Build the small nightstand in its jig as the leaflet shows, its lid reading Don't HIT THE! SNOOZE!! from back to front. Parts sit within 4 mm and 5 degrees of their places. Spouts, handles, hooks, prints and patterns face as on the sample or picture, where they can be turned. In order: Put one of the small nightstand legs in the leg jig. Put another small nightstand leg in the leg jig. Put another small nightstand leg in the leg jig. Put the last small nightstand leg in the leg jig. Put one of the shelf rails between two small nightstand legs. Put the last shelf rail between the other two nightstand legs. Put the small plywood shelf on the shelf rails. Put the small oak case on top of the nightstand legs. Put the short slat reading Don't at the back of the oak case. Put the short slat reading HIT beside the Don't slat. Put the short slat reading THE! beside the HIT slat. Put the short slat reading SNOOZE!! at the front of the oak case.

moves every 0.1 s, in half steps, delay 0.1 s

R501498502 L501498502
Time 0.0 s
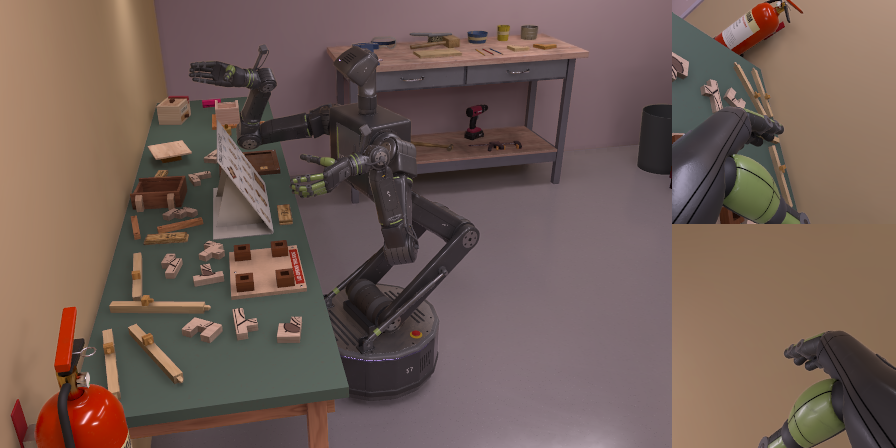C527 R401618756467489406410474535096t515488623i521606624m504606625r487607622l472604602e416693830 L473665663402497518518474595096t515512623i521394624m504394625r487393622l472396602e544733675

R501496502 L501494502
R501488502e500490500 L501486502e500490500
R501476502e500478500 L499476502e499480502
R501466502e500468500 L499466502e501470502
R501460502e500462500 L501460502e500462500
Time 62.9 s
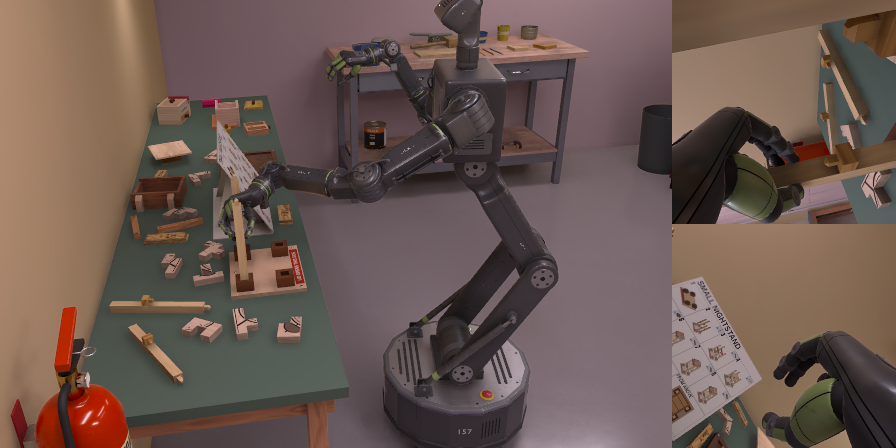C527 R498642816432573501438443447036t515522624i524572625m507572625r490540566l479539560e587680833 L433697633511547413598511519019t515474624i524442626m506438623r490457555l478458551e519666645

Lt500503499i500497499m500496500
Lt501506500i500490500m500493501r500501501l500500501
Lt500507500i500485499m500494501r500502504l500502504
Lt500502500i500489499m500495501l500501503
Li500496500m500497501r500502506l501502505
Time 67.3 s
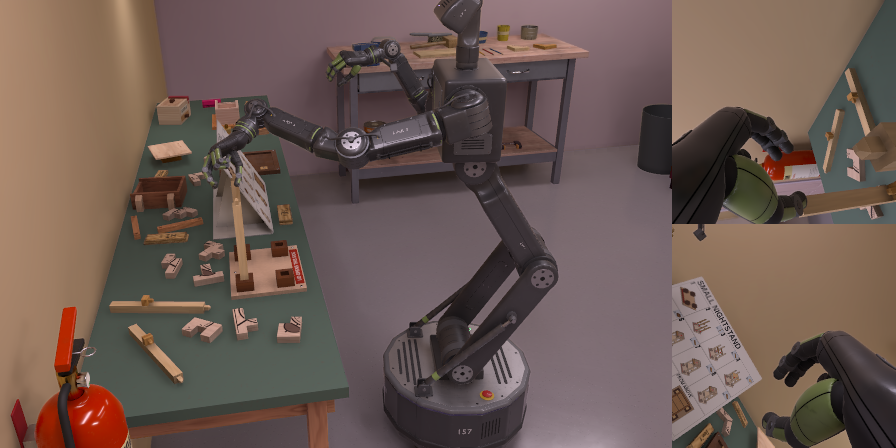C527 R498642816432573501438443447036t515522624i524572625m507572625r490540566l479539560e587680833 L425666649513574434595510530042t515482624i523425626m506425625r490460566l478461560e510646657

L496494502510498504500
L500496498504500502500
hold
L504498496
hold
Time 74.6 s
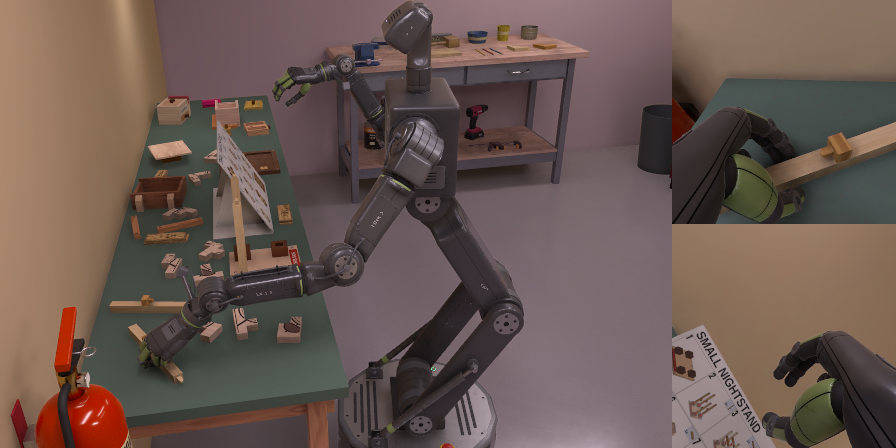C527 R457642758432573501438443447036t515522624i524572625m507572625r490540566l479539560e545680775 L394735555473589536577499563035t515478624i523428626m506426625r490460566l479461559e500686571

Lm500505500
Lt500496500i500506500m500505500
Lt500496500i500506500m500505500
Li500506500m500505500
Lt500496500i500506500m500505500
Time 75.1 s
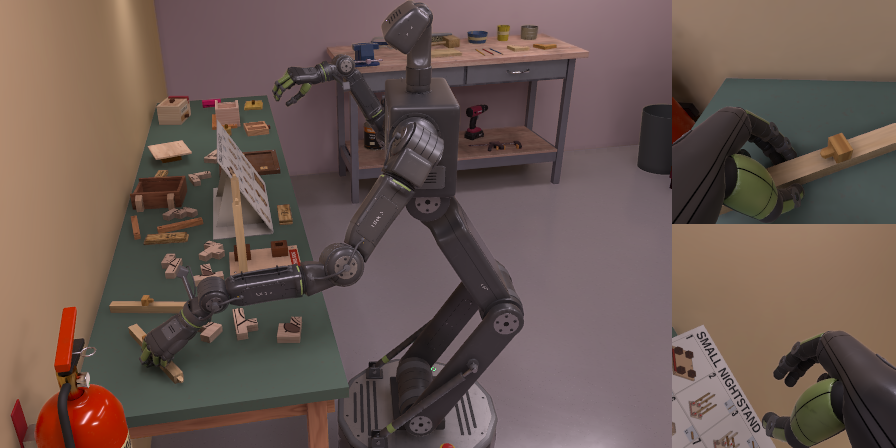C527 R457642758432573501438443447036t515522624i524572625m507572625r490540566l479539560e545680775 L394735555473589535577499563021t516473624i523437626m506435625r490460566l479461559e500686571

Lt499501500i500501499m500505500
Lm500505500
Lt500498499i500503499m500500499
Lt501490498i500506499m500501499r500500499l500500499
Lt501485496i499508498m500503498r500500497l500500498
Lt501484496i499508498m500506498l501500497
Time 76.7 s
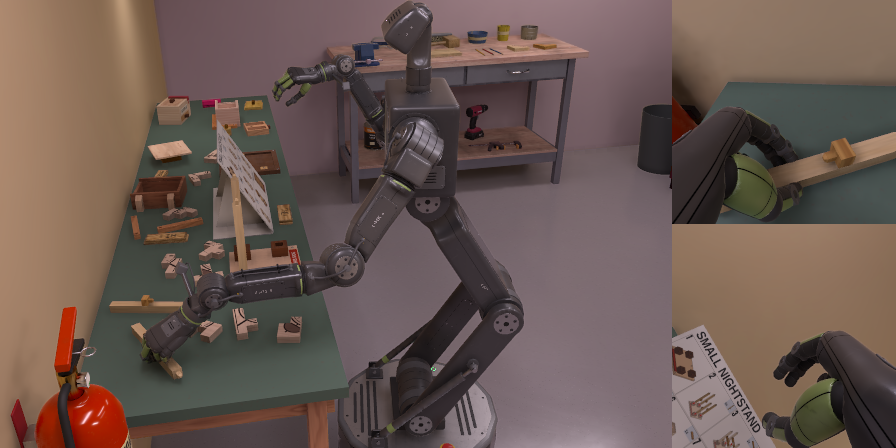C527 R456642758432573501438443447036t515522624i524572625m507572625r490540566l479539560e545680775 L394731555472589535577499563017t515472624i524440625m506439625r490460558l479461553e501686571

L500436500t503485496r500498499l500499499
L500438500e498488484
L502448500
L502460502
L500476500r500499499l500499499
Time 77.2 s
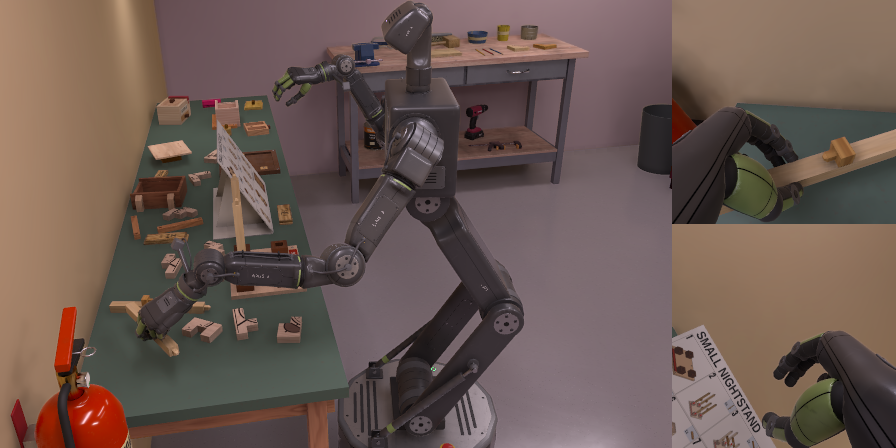C527 R457642758432573501438443447036t515522624i524572625m507572625r490540566l479539560e545680775 L394715555472589535577499563017t515472624i524440625m506439625r490458556l478459551e501683567

hold
L502496500
hold
hold
B496496502
B490490505
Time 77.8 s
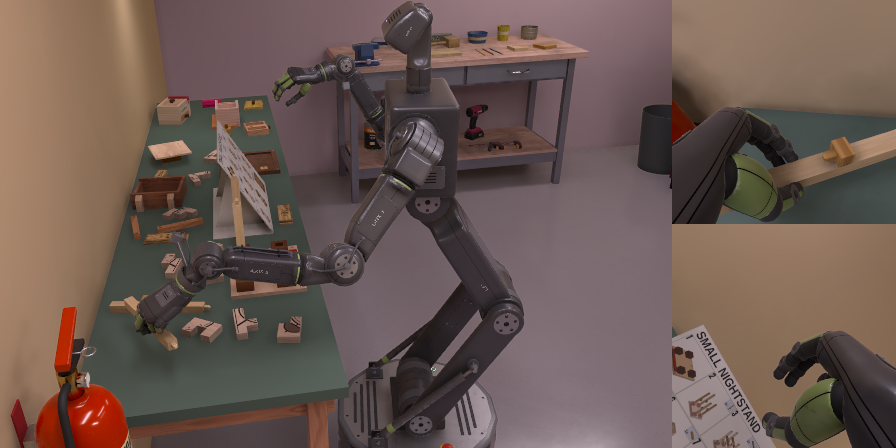C527 R457642758432573501438443447036t515522624i524572625m507572625r490540566l479539560e546680776 L394713555472589535577499563017t515472624i524440625m506439625r490457556l478458550e501683568

B482482508
B475475510
B469468513
B464463516
B460459518
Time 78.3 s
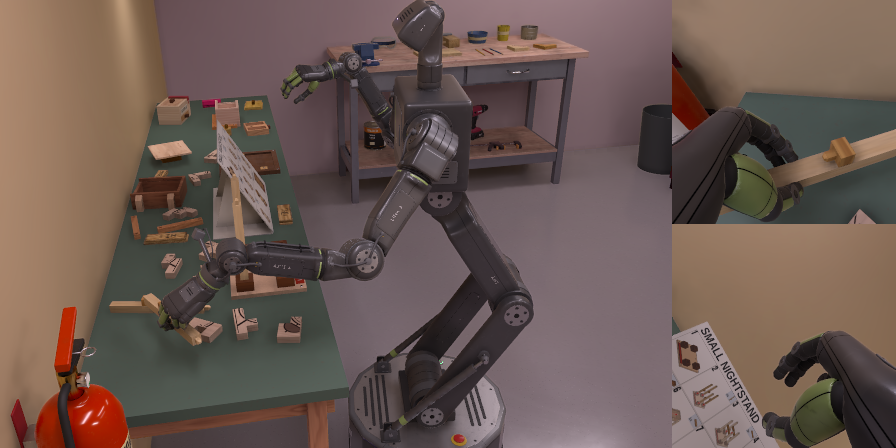C527 R466641767432573499440443444036t515522624i524572625m507572625r490540566l479539560e555680789 L411713562471589534575499566017t515472624i524440625m506439625r490457556l478458550e520683580

B457456519
B455453520
B453451521
B454452521
B455454520
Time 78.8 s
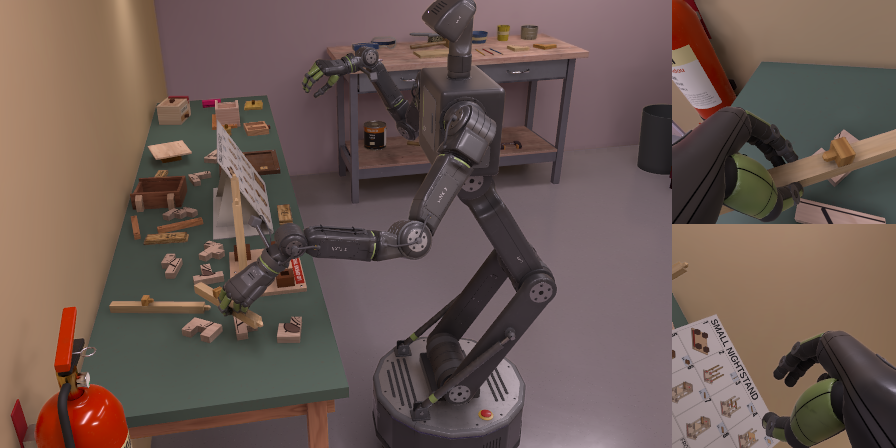C527 R482641785432573494444443440036t515522624i524572625m507572625r490540566l479539560e570680814 L443713576468589532570499572017t515472624i524440625m506439625r490457556l478458550e551683603

B457456519
L500500498 B461460518
B465464516
B471470513
B477476510
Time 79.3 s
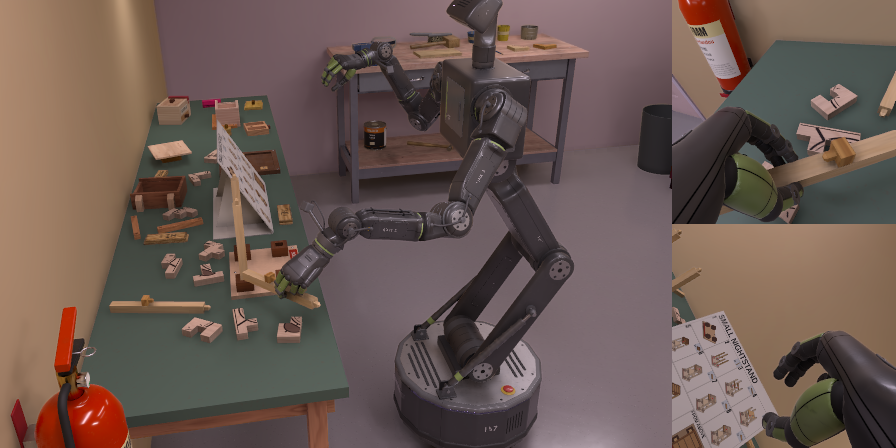C527 R495642801433573489448443437036t515522624i524572625m507572625r490540566l479539560e579680833 L469713590466589530565499576017t515472624i524440625m506439625r490457556l478458550e571683620

L499502496500500500500 B484483508
B490490505
L499502496
hold
hold
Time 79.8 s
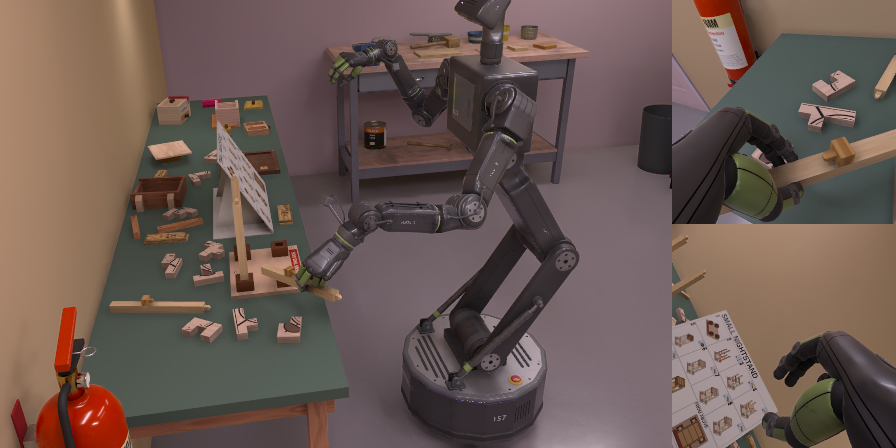C527 R499641807433573487450443435036t515522624i524572625m507572625r490540566l479539560e582680841 L478713596465589529563500578017t515472624i524440625m506439625r490457556l478458550e580683629

hold
hold
hold
hold
hold
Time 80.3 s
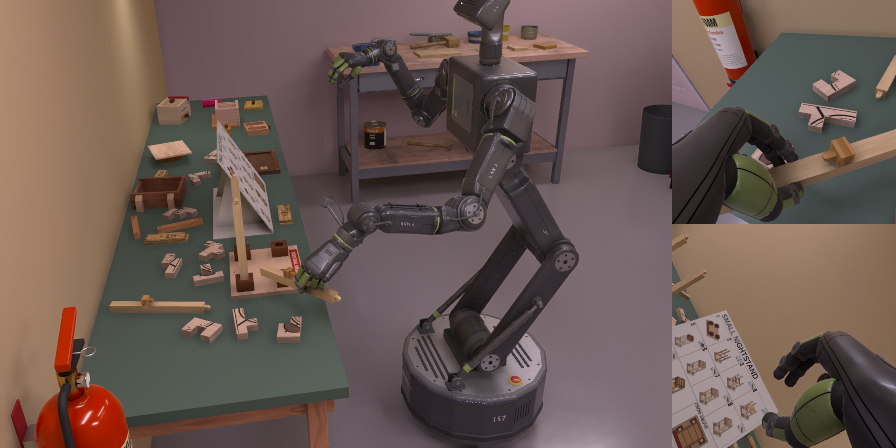C527 R499641807433573487450443435036t515522624i524572625m507572625r490540566l479539560e582680841 L478713596465589529563500578017t515472624i524440625m506439625r490457556l478458550e580683629

Lt503486496i498510496m499504498
hold
L502492502498502500500
L499482508492504497500
L495470513485506493500
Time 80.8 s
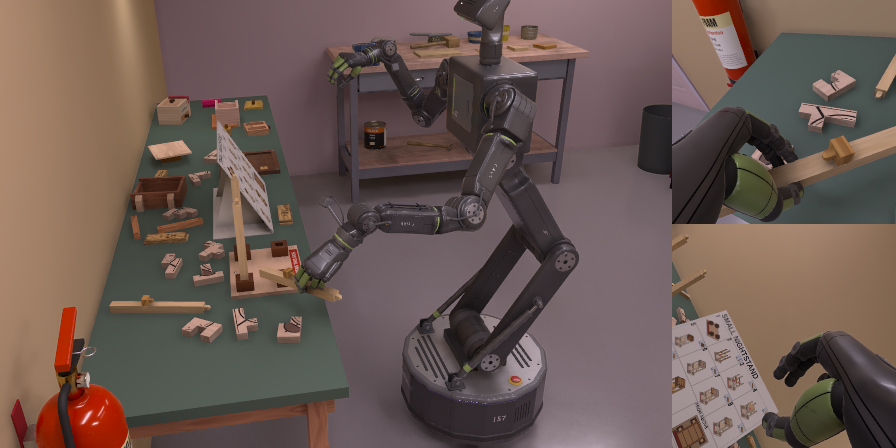C527 R499642807433573488450443435036t515522624i524572625m507572625r490540566l479539560e582680841 L478713596466590528564500577017t516472624i523440625m506439624r490457556l478458550e580683628

L492460521477508490500
L489454524474512489500
L489452528472514487500
L488454530470514484500
L484456534468512484500
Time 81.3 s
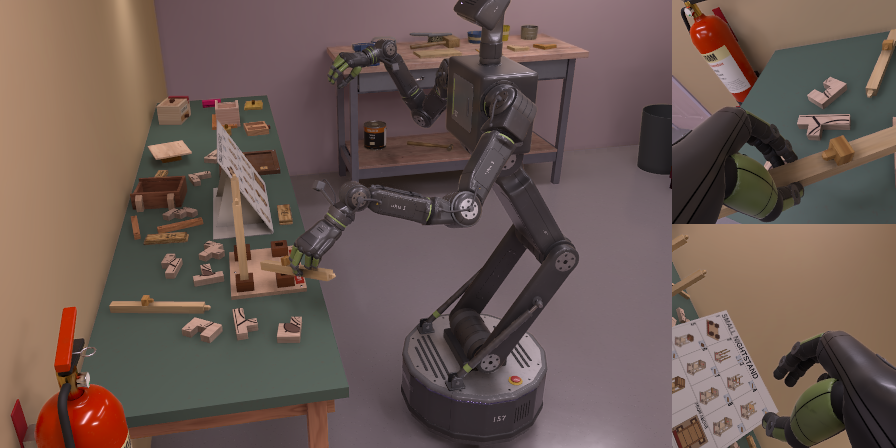C527 R499642807433573488450443435036t515522624i524572625m507572625r490540566l479539560e582680841 L476703601477597511571509570017t516472624i523440625m506439624r490457556l478458550e576680628

L483458536468512484500
L483464536470512484500
L481468537471512482500
L481470537471512482500
L481470537471512482500t501485496i499510497m500503499
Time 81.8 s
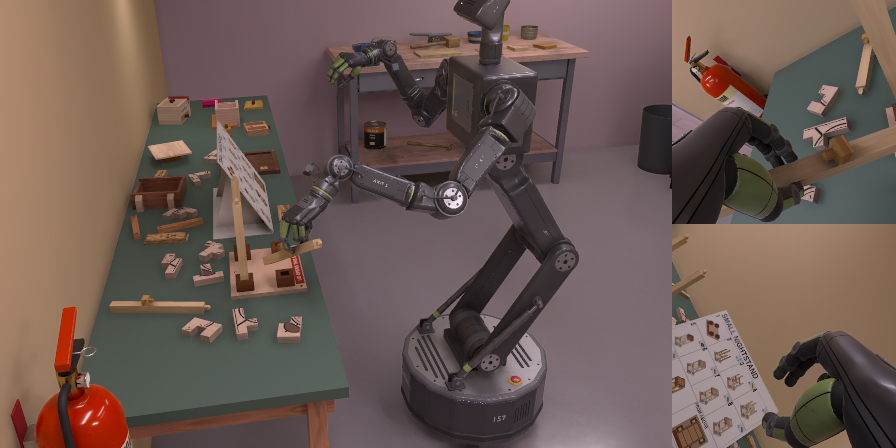C527 R499642807433573488450443435036t515522624i524572625m507572625r490540566l479539560e582680841 L471693609492598484581516557017t516472624i523440625m506439624r490457556l478458550e567674631

L479474539471512482500
L479474539469510482500
L483474538469510482500
L483474538471512482500
L485476538471510482500
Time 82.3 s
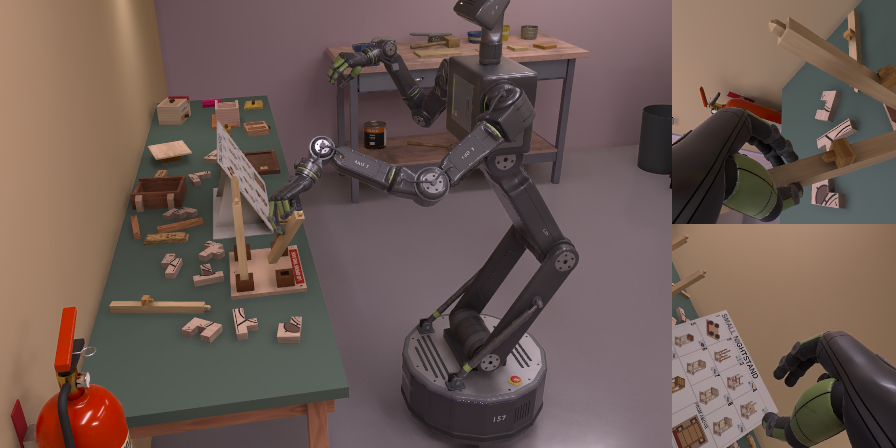C527 R499642807433573487450443435036t515522624i524572625m507572625r490540566l479539560e582680841 L465685620506589454590515542017t515472624i524440625m506439625r490457556l478458550e556666640

L487474536471510482500
L489474537471510482500
L489474537471510482500
L493474535471510482500
L496474532471510482500
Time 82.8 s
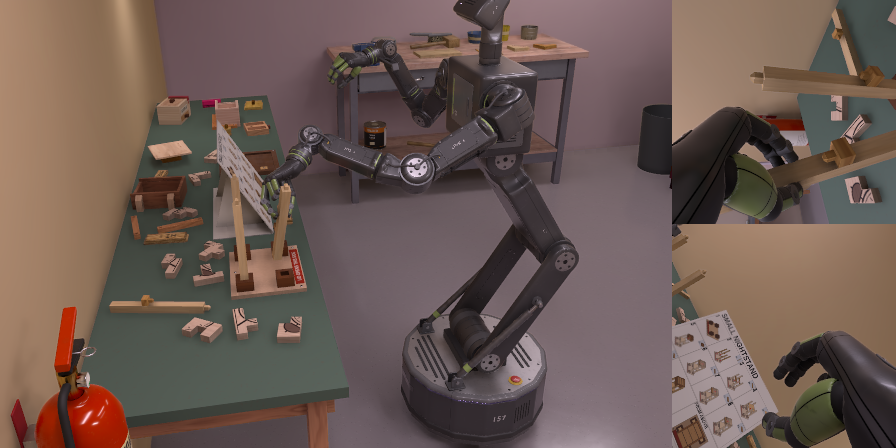C527 R499642807433573487450443435036t515522624i524572625m507572625r490540566l479539560e582680841 L461678629514570430595509529017t515472624i524440625m506439625r490457556l478458550e549660648

L498480532471510482500
L498498530473510483500
L500530522478508486500
L501550514487504492500
L501554504494502497500
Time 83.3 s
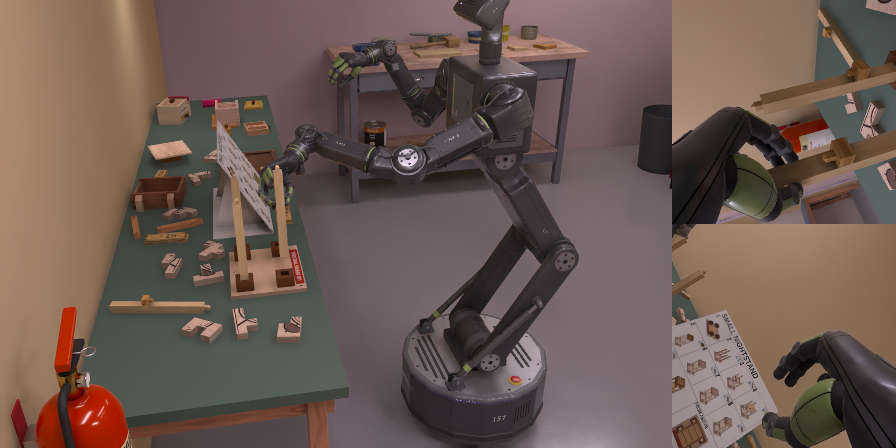C527 R499642807433573487450443435036t515522624i524572625m507572625r490540566l479539560e582680841 L460679637517548414598500519017t515472624i524440625m506439625r490457556l478458550e547660655

L502542500
L505518497
hold
L502498498t503486496i498511496m500504499
L502498498
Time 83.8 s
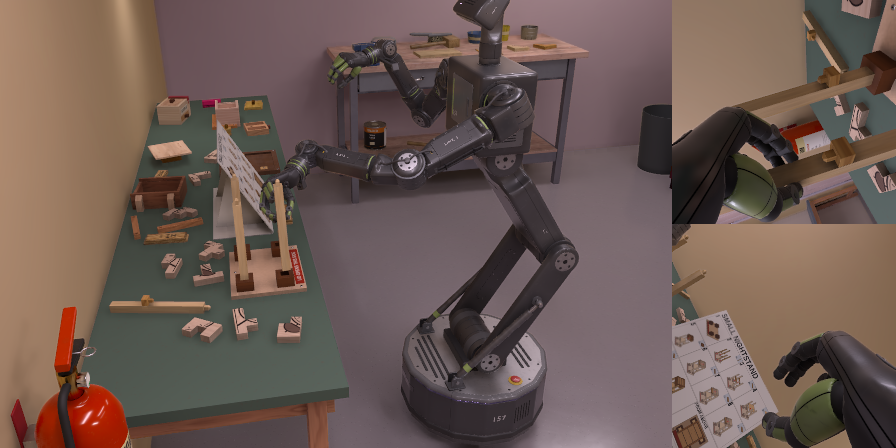C527 R499642807433573487450443435036t515522624i524572625m507572625r490540566l479539560e582680841 L460686637517547413598500519017t515472624i524440625m506439625r490457556l478458550e548663656

L502502500
L504510503499504504500
L503514507499506506500
L504508503
hold
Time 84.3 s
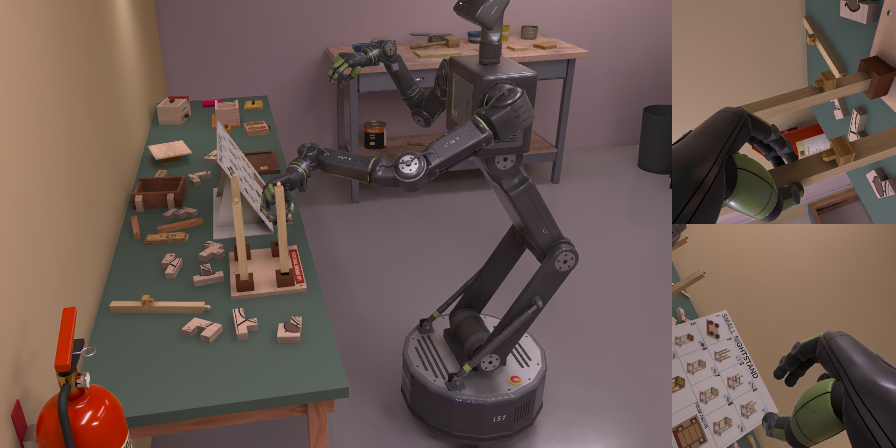C527 R499642807433573487450443435036t515522624i524572625m507572625r490540566l479539560e582680841 L460688638514547413599502517017t516472624i524440625m506439625r490457556l478458550e549665656

hold
hold
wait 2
L503496496
hold
hold
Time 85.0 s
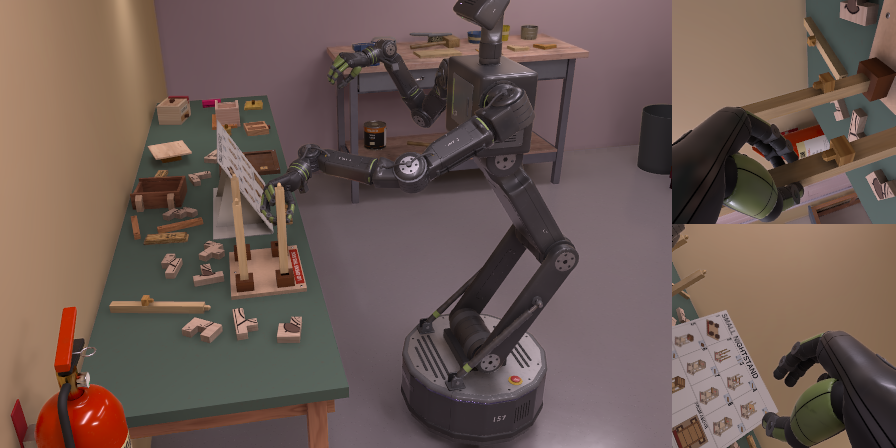C527 R499642807433573487450443435036t515522624i524572625m507572625r490540566l479539560e582680841 L460689638513547413599503516017t516472624i524440625m506439625r490457556l478458550e549665656

hold
L502498498498500500500
L502500500496502497500
L504502503496502497500
L504506501
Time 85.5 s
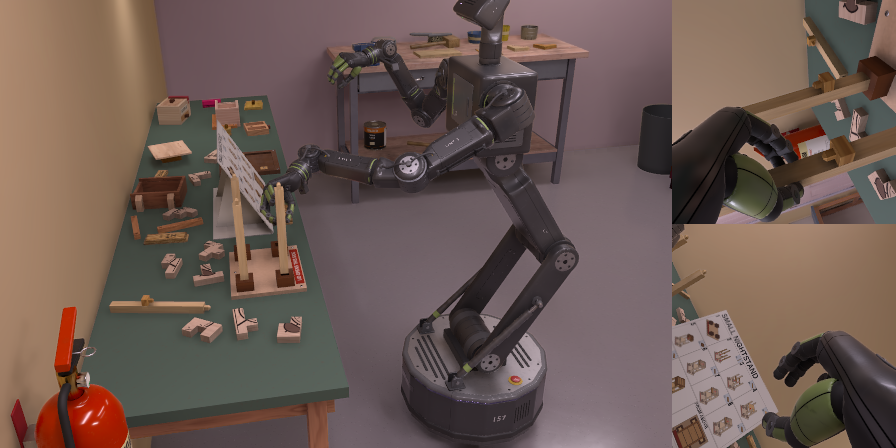C527 R499642807433573487450443435036t515522624i524572625m507572625r490540566l479539560e582680841 L460689638513545412599502515017t516472624i524440625m506439625r490457556l478458550e549665656

L502508498
L503508496
L503508496
L502508498
L504508501500502500500
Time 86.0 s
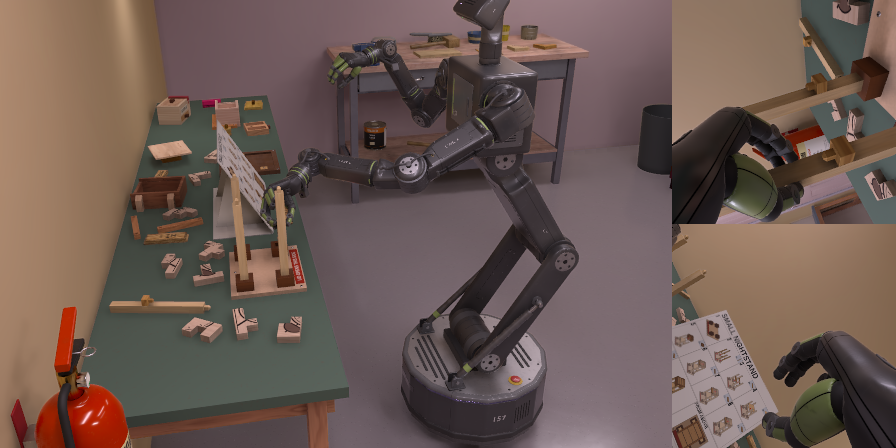C527 R499642807433573487450443435036t515522624i524572625m507572625r490540566l479539560e582680841 L460691638513545412599502515017t516472624i524440625m506439625r490457556l478458550e549666656

L504508499
L503508496
L502508498
L502508498
L502508498
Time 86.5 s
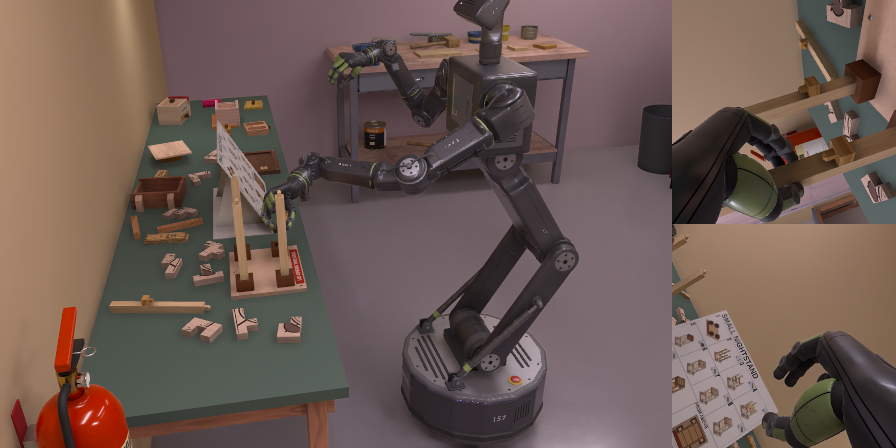C527 R499642807433573487450443435036t515522624i524572625m507572625r490540566l479539560e582680841 L460695638512545411599501515017t516472624i524440625m506439625r490457556l478458550e549667657

L504508499
L504508499
L502508498
L502508498
L502508498
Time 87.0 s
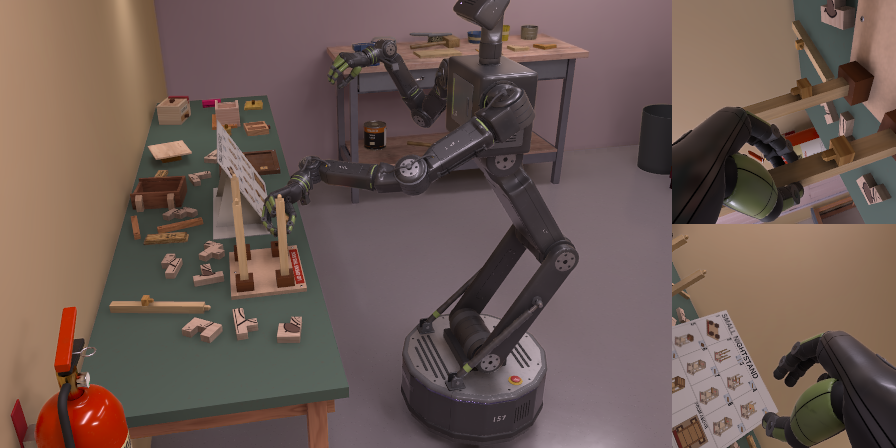C527 R499642807433573487450443435036t515522624i524572625m507572625r490540566l479539560e582680841 L460697638512545411599502515017t515472624i524440625m506439625r490457556l478458550e550667658

L502498498
hold
hold
hold
L504498499
hold
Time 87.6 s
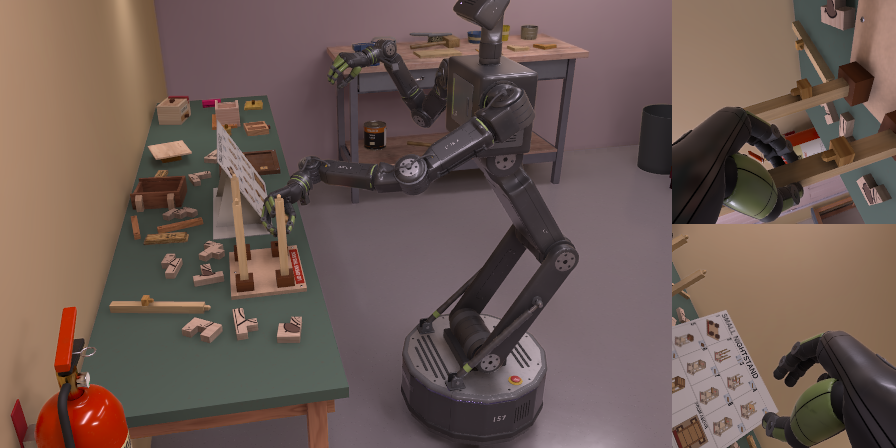C527 R499642807433573487450443435036t515522624i524572625m507572625r490540566l479539560e582680841 L460697638512545411599502515017t515472624i524440625m506439625r490457556l478458550e550667658

Lt502491498i499507498m500502499
Lt500498500i500502500m500501500
Lt500502500i500499500m500498500
Lt500503500i500497500m500496500
Lt500506500i500491500m500491500r500500501l500500501
Lt500508500i500487500m500491500r500500503l500501503
Lt500503500i500491500r500503505l501503504
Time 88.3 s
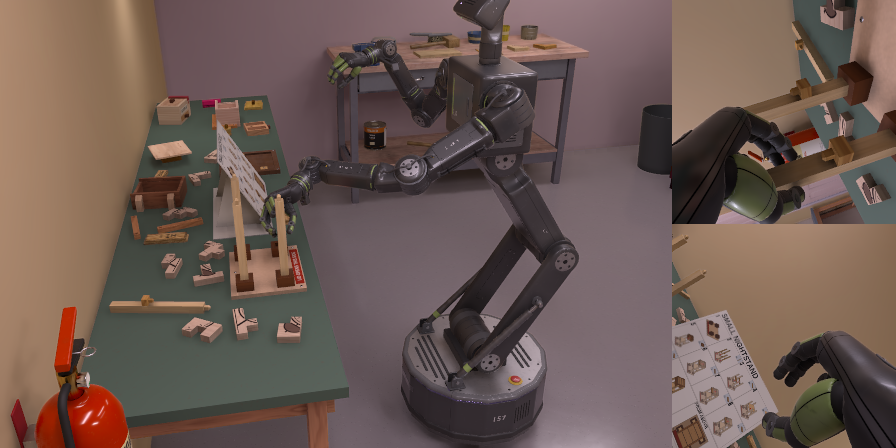C527 R499642807433573487450443435036t515522624i524572625m507572625r490540566l479539560e582680841 L460697638512545411599501515029t515477624i524434626m506432625r490457556l478458551e550667658

Li500497500r500502506l500501504
Lr500501503l500500502
Lr500500502l500500502
Lr500500502
Ll501500502
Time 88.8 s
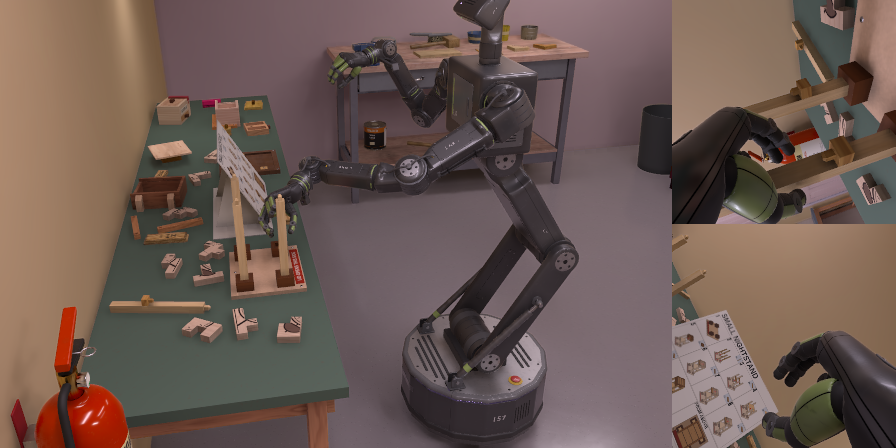C527 R499642807433573487450443435036t515522624i524572625m507572625r490540566l479539560e582680841 L460697638512545411599501515036t515479624i524428626m506428625r490460562l478460556e550667658

Lr500500502
Lr500500502l500500502
Lr500500502
hold
Ll501500501
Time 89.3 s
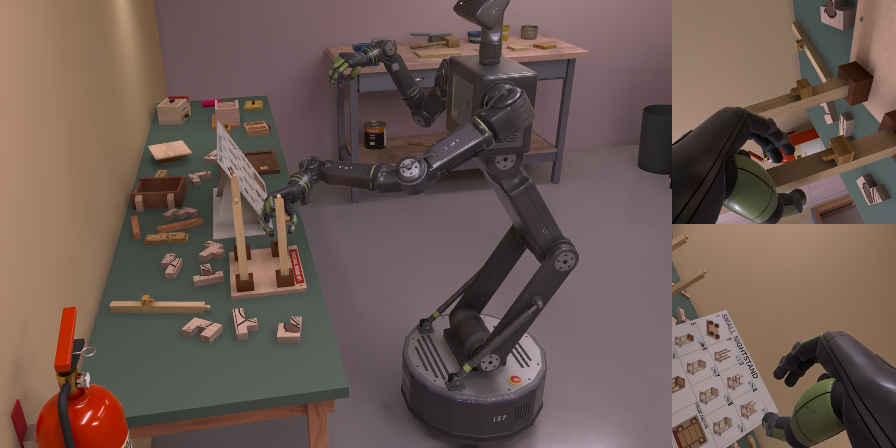C527 R499642807433573487450443435036t515522624i524572625m507572625r490540566l479539560e582680841 L460697638512545411599501515036t515479624i524428626m506428625r490460566l478460558e550667658

hold
hold
hold
hold
hold
